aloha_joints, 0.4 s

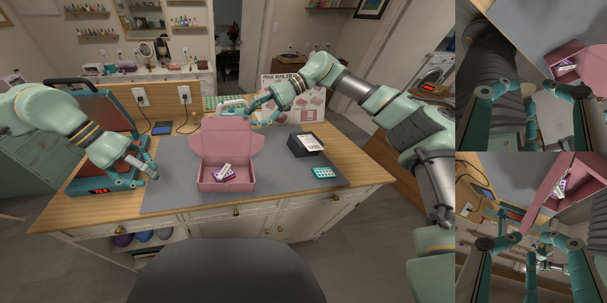R joints 95 37 -82 72 -68 87 11, 579 -89 1135, -7 81 -58, -99 0 12, 35, tips 0 -26 147, 22 13 147, -22 13 146. L joints 123 67 -115 124 -79 76 28, 381 218 1062, 0 -50 -86, 100 0 0, 44, tips 0 30 146, 26 -15 147, -26 -15 147. Torso joints 363. Base. Head -1 43. Camera 110 0 1403, 73 -1 -69, -2 -100 0
[2.150, 1.172, -1.999, 2.163, -1.374, 1.327, 0.490, 0.31, 0.000, 0.030, 0.146, 0.026, -0.015, 0.147, -0.026, -0.015, 0.147, 1.660, 0.645, -1.432, 1.250, -1.191, 1.524, 0.186, 0.25, 0.000, -0.026, 0.147, 0.022, 0.013, 0.147, -0.022, 0.013, 0.146, 0.363, 0.000, 0.000, 0.000, -0.016, 0.750]

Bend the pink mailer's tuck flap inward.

[2.150, 1.173, -1.999, 2.163, -1.374, 1.327, 0.489, 0.31, 0.000, 0.030, 0.146, 0.026, -0.015, 0.146, -0.026, -0.015, 0.147, 1.604, 0.588, -1.418, 1.280, -1.191, 1.405, 0.262, 0.25, 0.000, -0.026, 0.146, 0.022, 0.013, 0.147, -0.022, 0.013, 0.146, 0.363, 0.000, 0.000, 0.000, -0.018, 0.749]
